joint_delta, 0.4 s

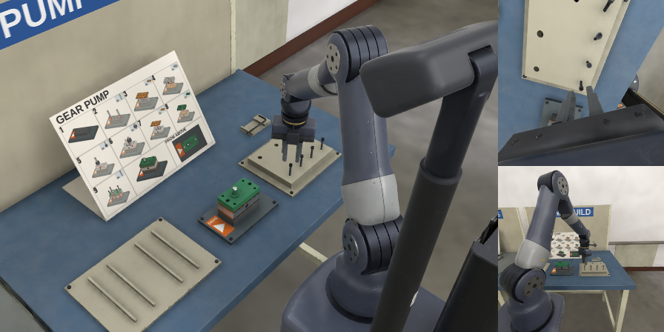R joints 29 36 92 0 52 -154, 439 -210 97, -1 1 -100, -82 -58 0, 23. Torso joints 535. Base. Camera -222 700 1081, 49 -55 -67, -74 -68 2

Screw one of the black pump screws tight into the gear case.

R499520508500472502500 B500500500
